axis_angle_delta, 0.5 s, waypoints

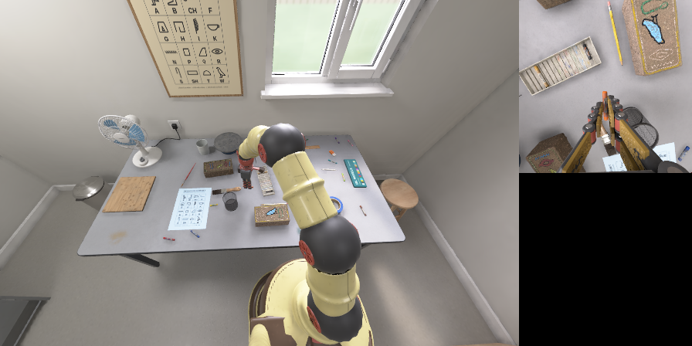R 617 228 126, -1 1 -100, -98 20 2, 9. Base. Head -3 53. Camera 53 191 992, 60 -3 -80, -5 -100 0

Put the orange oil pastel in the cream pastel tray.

position: 8.7 -9.3 -5.5; rotation: 0.00 -0.04 1.00 19.4; gripper: 0.7
base: 0.0 0.0 0.0
